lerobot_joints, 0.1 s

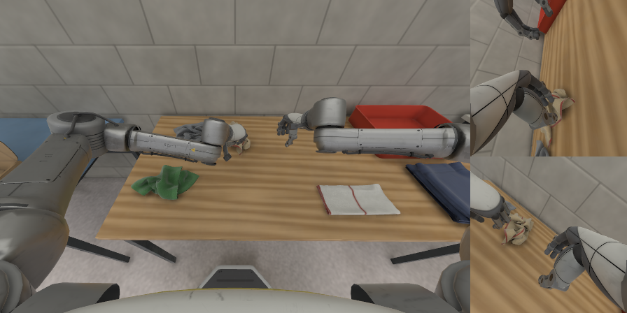R joints 65 71 -77 129 37 -59 81, 618 -202 184, 7 9 -99, 98 17 9, 48, tips 13 19 134, 25 83 135, 6 83 136, -11 84 131. L joints 72 42 -88 114 22 -59 45, 648 6 126, 43 21 -88, -54 84 -7, 24, tips 15 -30 134, 25 -70 135, 6 -71 135, -11 -71 132. Torso joints 725. Base. Head 0 49. Camera 134 -1 621, 66 0 -75, 0 -100 0
{"right_j1.pos": 65.4, "right_j2.pos": 71.2, "right_j3.pos": -77.4, "right_j4.pos": 129.0, "right_j5.pos": 37.5, "right_j6.pos": -58.9, "right_j7.pos": 80.8, "right_grip.pos": 47, "right_thumb_x.pos": 13.3, "right_thumb_y.pos": 18.6, "right_thumb_z.pos": 133.8, "right_index_x.pos": 25.2, "right_index_y.pos": 82.9, "right_index_z.pos": 135.3, "right_middle_x.pos": 6.3, "right_middle_y.pos": 83.1, "right_middle_z.pos": 135.6, "right_ring_x.pos": -11.4, "right_ring_y.pos": 83.7, "right_ring_z.pos": 131.0, "left_j1.pos": 71.6, "left_j2.pos": 41.6, "left_j3.pos": -88.3, "left_j4.pos": 114.3, "left_j5.pos": 21.6, "left_j6.pos": -59.1, "left_j7.pos": 44.9, "left_grip.pos": 23, "left_thumb_x.pos": 15.2, "left_thumb_y.pos": -30.3, "left_thumb_z.pos": 134.3, "left_index_x.pos": 24.9, "left_index_y.pos": -70.2, "left_index_z.pos": 135.4, "left_middle_x.pos": 6.3, "left_middle_y.pos": -70.5, "left_middle_z.pos": 135.2, "left_ring_x.pos": -11.3, "left_ring_y.pos": -71.1, "left_ring_z.pos": 131.5, "t1.pos": 725.3, "forward.pos": 0.0, "left.pos": 0.0, "turn_left.pos": 0.0, "pan.pos": 0.1, "tilt.pos": 48.6}

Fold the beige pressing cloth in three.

{"right_j1.pos": 65.4, "right_j2.pos": 71.2, "right_j3.pos": -77.4, "right_j4.pos": 129.0, "right_j5.pos": 37.5, "right_j6.pos": -58.8, "right_j7.pos": 80.8, "right_grip.pos": 47, "right_thumb_x.pos": 13.0, "right_thumb_y.pos": 18.5, "right_thumb_z.pos": 133.8, "right_index_x.pos": 25.2, "right_index_y.pos": 83.0, "right_index_z.pos": 135.3, "right_middle_x.pos": 6.3, "right_middle_y.pos": 83.2, "right_middle_z.pos": 135.6, "right_ring_x.pos": -11.4, "right_ring_y.pos": 83.8, "right_ring_z.pos": 131.0, "left_j1.pos": 73.0, "left_j2.pos": 37.8, "left_j3.pos": -90.5, "left_j4.pos": 110.7, "left_j5.pos": 20.4, "left_j6.pos": -56.3, "left_j7.pos": 39.6, "left_grip.pos": 22, "left_thumb_x.pos": 15.1, "left_thumb_y.pos": -30.4, "left_thumb_z.pos": 134.3, "left_index_x.pos": 24.8, "left_index_y.pos": -70.3, "left_index_z.pos": 135.4, "left_middle_x.pos": 6.3, "left_middle_y.pos": -70.5, "left_middle_z.pos": 135.2, "left_ring_x.pos": -11.3, "left_ring_y.pos": -71.8, "left_ring_z.pos": 131.6, "t1.pos": 725.3, "forward.pos": 0.1, "left.pos": 0.2, "turn_left.pos": 0.0, "pan.pos": 0.0, "tilt.pos": 48.6}
